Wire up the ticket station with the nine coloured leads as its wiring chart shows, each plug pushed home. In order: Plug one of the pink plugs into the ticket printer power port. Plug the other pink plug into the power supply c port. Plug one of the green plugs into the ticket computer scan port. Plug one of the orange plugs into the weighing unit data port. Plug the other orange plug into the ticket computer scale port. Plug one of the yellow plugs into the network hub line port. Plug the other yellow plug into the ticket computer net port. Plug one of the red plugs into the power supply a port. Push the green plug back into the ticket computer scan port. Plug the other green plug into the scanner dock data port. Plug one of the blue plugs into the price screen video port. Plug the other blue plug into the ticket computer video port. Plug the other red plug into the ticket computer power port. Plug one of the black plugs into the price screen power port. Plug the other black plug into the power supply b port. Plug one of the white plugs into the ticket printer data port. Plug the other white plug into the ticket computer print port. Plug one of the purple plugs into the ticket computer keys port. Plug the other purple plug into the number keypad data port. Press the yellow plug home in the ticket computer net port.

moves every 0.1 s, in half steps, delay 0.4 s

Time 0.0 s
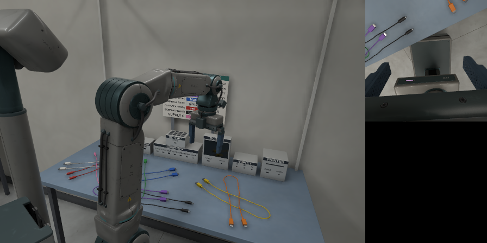C519 R525591437500600500576500436110e472532367

hold
B500500503
B500500510
B501500521
B501500533
R498500501 B501500543
R498500501 B501500551
B502500559
B503500566
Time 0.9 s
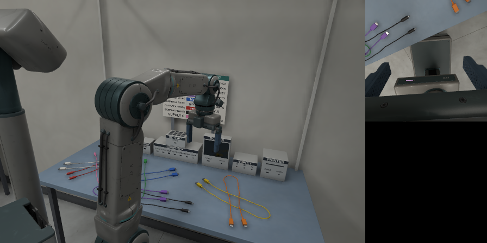C519 R521591440500600501579500438110e471532367

B503500573
R498500500 B502500578
B502500582
B503500584
B503500585
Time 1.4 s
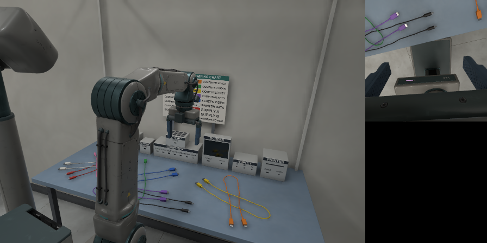C519 R502592452500600500590500456110e468532370

B503500584
B502500583
B502500580
B502500575
B503500569
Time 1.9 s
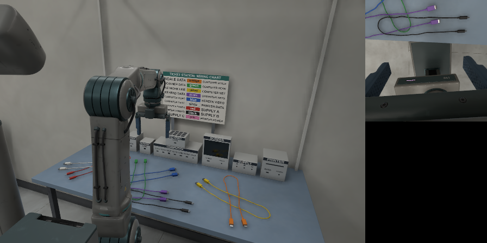C519 R470592462500600500599500484110e462532374

B502500562
B502500554
B501500545
R502500501 B501500535
B501500525
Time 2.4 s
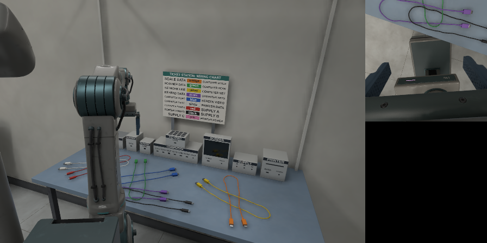C519 R440592462500600501599500511110e455532375

B501500514
R503500502 B502500503
B506500490
B513500475
B521499460
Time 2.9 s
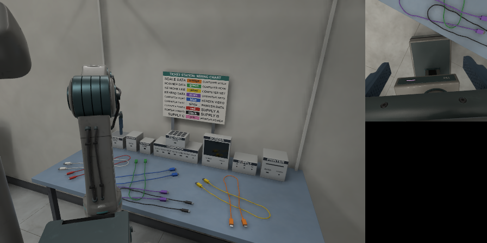C519 R425592459500600501597500525110e452532375

B528499447
R502500501 B534498438
R502500501 B539498431
B542497425
B543497423
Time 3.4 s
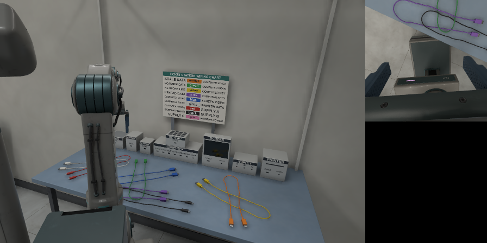C519 R432591468500600501599500517110e452532380

B543497422
B541497427
B538497433
B533498442
B527498454
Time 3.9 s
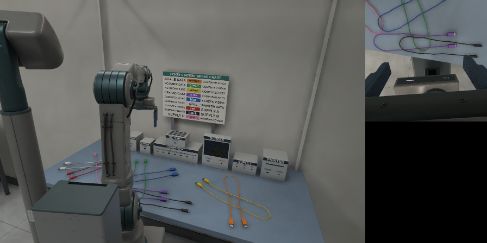C519 R461592491500600501600500491110e457532401

B520499466
B512499479
hold
R496498498
hold
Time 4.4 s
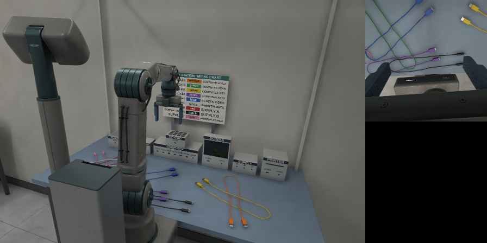C519 R489592505500600500595500469110e465532418

hold
hold
hold
R500502500 B500500500
R500512500e500512500
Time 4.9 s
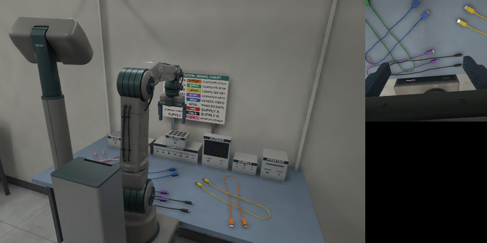C519 R491591506500600501595500467110e467532421

R500528500e500530500
R500544500e500542500
R500552500e500544500
R500552500e500544500
R500546500e500544500
R500542500e500544500
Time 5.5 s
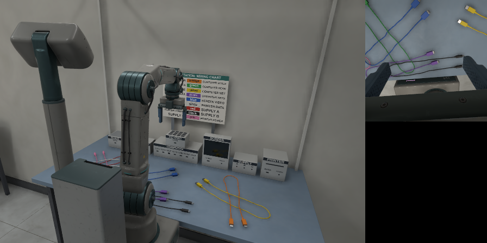C519 R491596506500600501595500467110e467535421

R500536500e500544500
R500522500e500534500
R500506500
hold
hold
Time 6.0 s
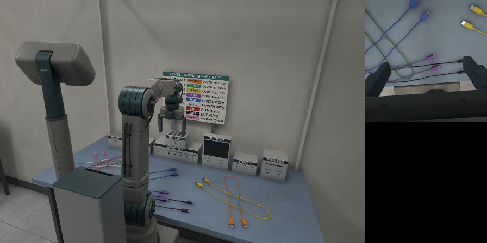C519 R491608506500600500595500467110e467546421

hold
hold
E490498
E464493
E431486
E403480
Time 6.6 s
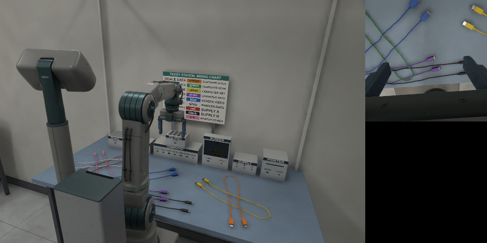C519 R491610506500600501595500467110e467551421

E393478
E403480
E433487
hold
hold
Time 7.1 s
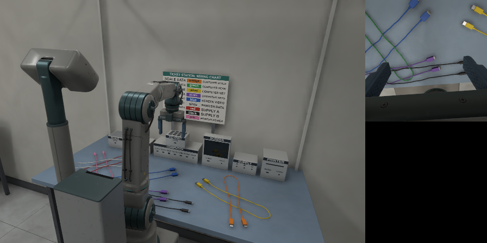C519 R491610506500600501595500467110e467551421

hold
hold
hold
hold
hold
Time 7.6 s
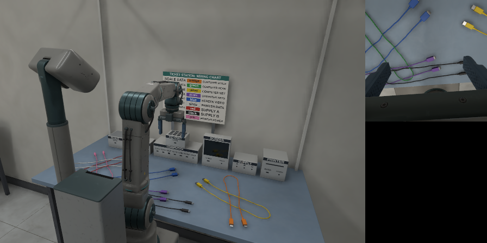C519 R491610506500600501595500467110e467551421

R503500501
R510502501
R521504503502502499500
R534508504502504499500
R548510504502506499500
R563512504503506498500
R574516504505508497500
R588518499505508497500
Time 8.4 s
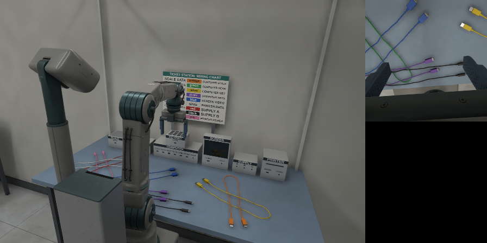C519 R494610506501600501594500467110e467551422

R599520494505510497500
R611524486504510495500e529506519
R620526475506512494500e537506516
R633528465504512492500e540508514
R635530454504512492500e543508515
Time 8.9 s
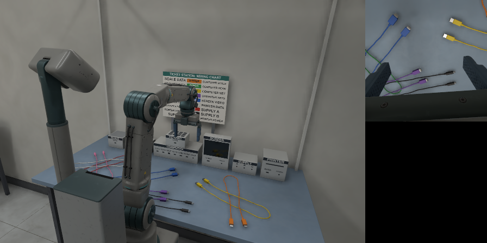C519 R513614507502600504592499461110e470551426

R639532442504512492500e547510510
R643534427503514491500e551512505
R643534412502516492500e553512501
R639536398501514490500e556512494
R633536386501514490500e555514485
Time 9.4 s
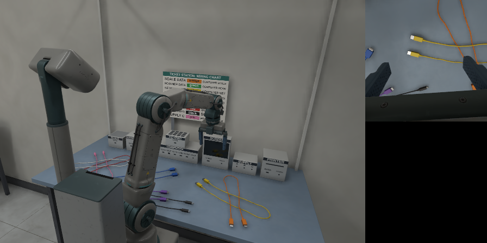C519 R546622499508599507587496451110e480553431

R625536374501514490500e555516478
R614536367501514490500e552516473
R602536361498514489500e548514468
R590536357498514489500e546514465
R577534355497514492500e543514460
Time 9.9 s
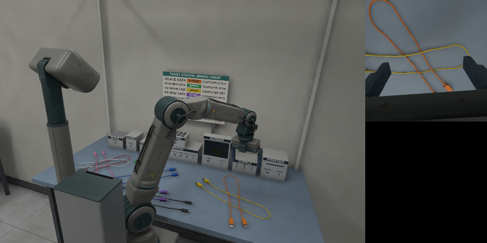C519 R582631473516598507579491440110e494557430

R563530360497512492500e537516459
R551528368497510492500e531514460
R541526377496510493500e527512461
R531524388496510493500e523512463
R521522402497508495500e517510467
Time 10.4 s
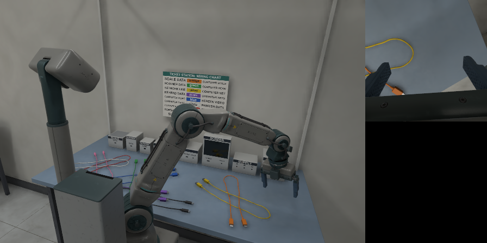C519 R607640436524597504570485431110e507561422

R515516418498506497500e513508472
R512512435498506497500e510506479
R508510454e506506484
R502506474499502498500
R499500488
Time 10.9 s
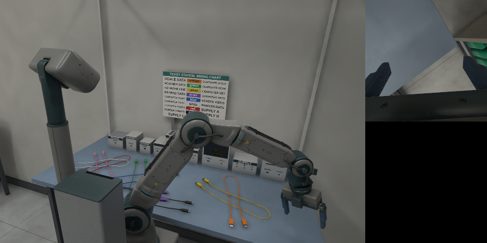C519 R616647407529596499564480426110e514564412

hold
hold
R500500500
R497500502498500501460
R476502518497498502460
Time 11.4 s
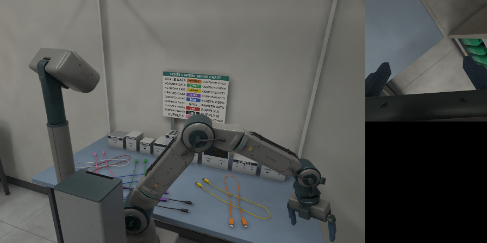C519 R617648398531595498562478425110e516566408

R447502540497494507460
R413502565509488521460
R392504579522486536468
R382504583519484536500
R382504586504482524500
R382502586493482514500
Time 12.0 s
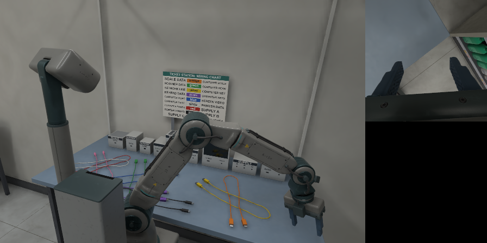C519 R612649402529596497564478426059e512563410

R384504582491482511500
R384504579491482511500
R384504579491482511500
R385502581488482511500
R384502579487482509500
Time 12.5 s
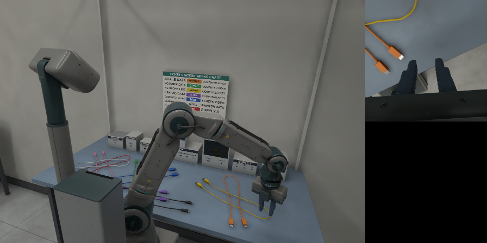C519 R583650423506600506576499435027e499557413

R385504581488482508500
R387504580488482508500
R389502578488482508500
R387502580488482508500
R387502580488482508500
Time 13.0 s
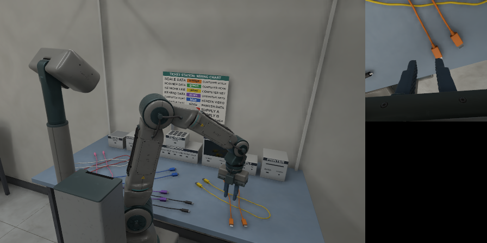C519 R553651444498600495586499449027e481552418

R388504581488482508500
R390504580492482506500
R389504583495482503500
R389504583501482502500
R389504586506482501500
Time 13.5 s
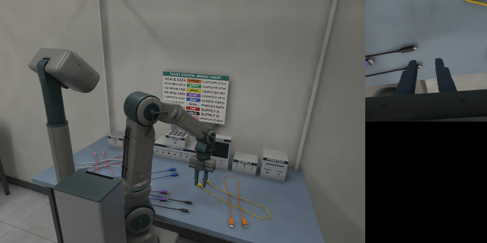C519 R523652464495599484593499463027e472551419

R389504586512482499500
R391504589516482499500
R389504590521482498500e512506528
R389506590523482499500
R390504592526482500500
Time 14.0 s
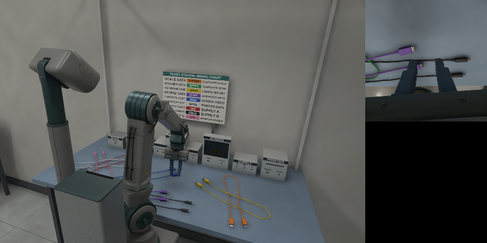C519 R494653485496598480598499479027e472551425

R389504593526482500500
R387504594526482502500
R387504594526482502500
R386502592527482504500
R386502592527482504500
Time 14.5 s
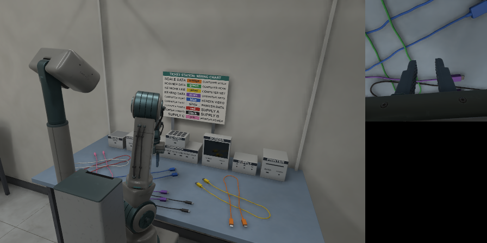C519 R465654507501600496600499496027e474553433

R386502592527482504500
R386504592527482504500
R386504592528482506500
R386502592526482507500
R386502592526482507500e460544570
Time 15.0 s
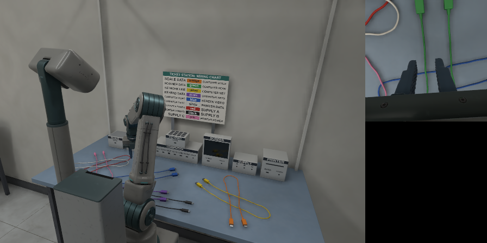C519 R435654530498598518599500512027e473558450

R386504592527482508500
R390508587525482510500
R399514579523484509500
R420524565519486507500
R441532549513490506500
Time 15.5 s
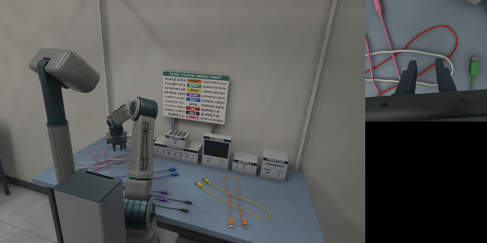C519 R405655553489592538596500528027e464568468

R467534529509494503500
R488532515
R501520504
hold
hold
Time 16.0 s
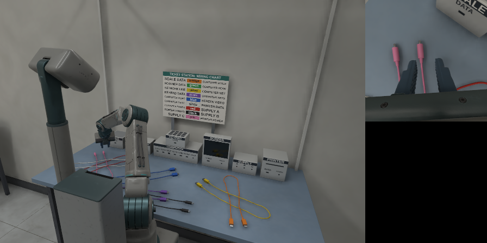C519 R382660571478583550592500540027e452580481

hold
hold
hold
hold
hold
R494512509
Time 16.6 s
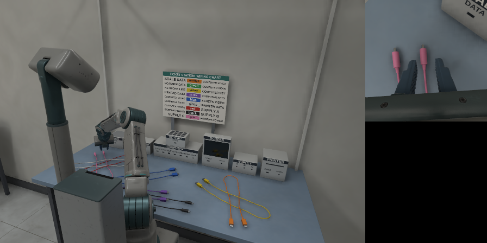C519 R380664572477582552591500541027e449583483

R487526516
R483536518
R487534516
R492528513
R495520511
R498510504
R500504500
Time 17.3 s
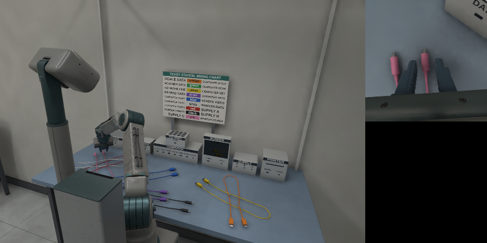C519 R377670576477582552591500541027e447587486

R500502500
hold
R500500500500502500473
hold
hold
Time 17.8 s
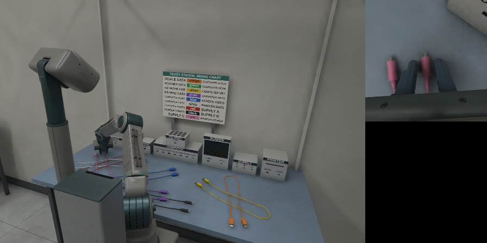C519 R376673577477582552591500541027e445590488

hold
hold
hold
R502468499
R503430498501502502500e518476483
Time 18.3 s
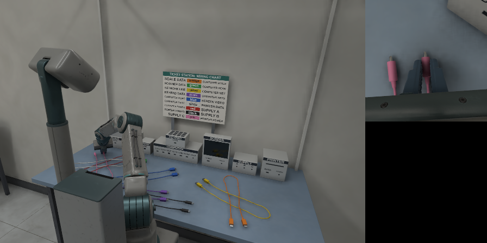C519 R376674577477582552592500540012e445590488

R510392493504510502500e520456468
R517376489507516503500
R522364486509520503500
R525364483511524502500
R526364481511526502500
R526364481510526501500
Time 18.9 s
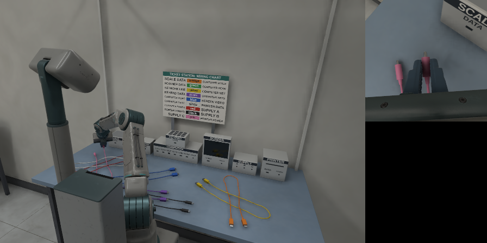C519 R378658577479581555593501536012e447585484

R528364481510526501500
R528366481513526501500e499470455
R528364481513526501500
R530364480512528499500
R529364478512528499500
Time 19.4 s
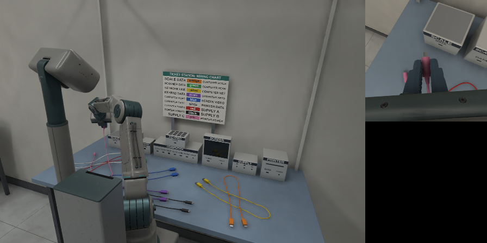C519 R384622572490575565599500515012e448570468

R529366478513526498500
R537366476512526497500
R544372473511528498500
R560378467511528498500
R576388462509526496500
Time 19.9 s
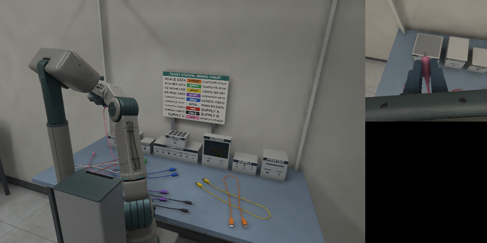C519 R392587566506567574600501491012e446564458

R591402456507526496500
R602418452505524497500
R616436450505522497500
R623450447503520498500
R628466447502518499500
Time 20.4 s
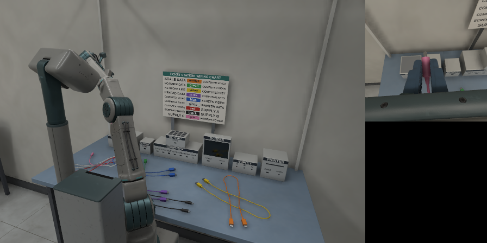C519 R407555557525560576595500468012e442563455

R628476447500518500500
R631482444498516501500
R629482445498516501500
R629484445500516500500
R629484445500514500500
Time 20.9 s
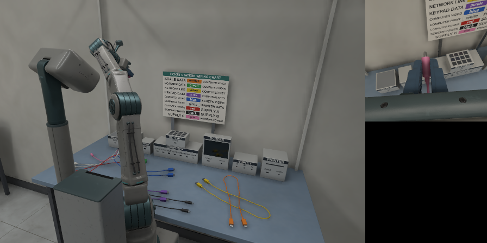C519 R438542544540557572587500451012e453555441

R629484445502514499500
R629484445502514499500
R628484447501514497500
R629482445502514496500
R629482446503514498500
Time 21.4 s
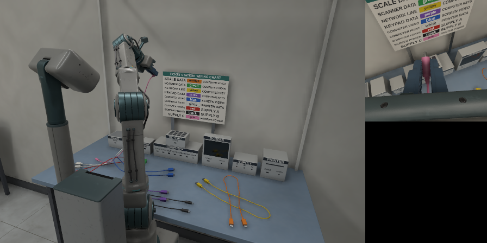C519 R472537530549557566580500440012e462551421

R629482445503514498500
R629482445504514495500
R628484447504512495500
R627482445504512495500
R628482447506512494500
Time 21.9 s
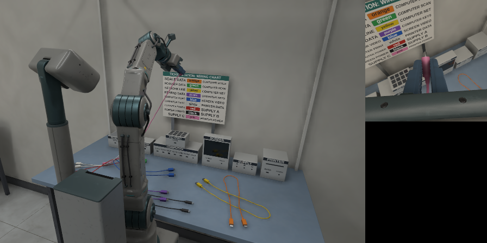C519 R505533516558555561572501431012e464550409

R628482447506512494500
R629482445506512494500
R629482446504512492500
R628484447504512492500
R628488447504512495500
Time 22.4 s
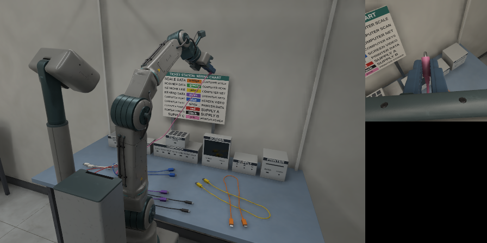C519 R539529503566550556564500423012e466551407

R623502450502510496500
R597550469498500501500
R566598487494490509500
R545626499492484513500
R539632505490482514500
